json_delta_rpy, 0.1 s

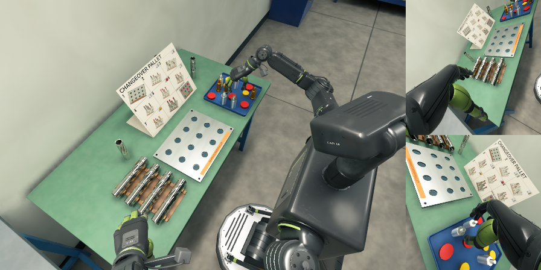R 469 -456 153, 0 0 -100, 81 59 -1, 47, tips 15 16 124, 24 77 125, 6 78 125, -10 40 66, -21 39 60. L 371 343 342, 1 -1 -100, -76 64 -1, 96, tips 15 12 123, 21 -106 124, 4 -106 125, -13 -107 122, -28 -104 102. Base. Camera 194 352 977, 28 -48 -83, -86 -50 0

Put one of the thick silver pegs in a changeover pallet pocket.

{"right": {"position": {"x": 3.4, "y": 0.8, "z": -13.3}, "rotation": {"roll": -0.3, "pitch": 0.1, "yaw": 0.9}}, "left": {"position": {"x": 0.0, "y": 13.2, "z": -0.6}, "rotation": {"roll": 0.0, "pitch": -0.1, "yaw": -1.3}}}
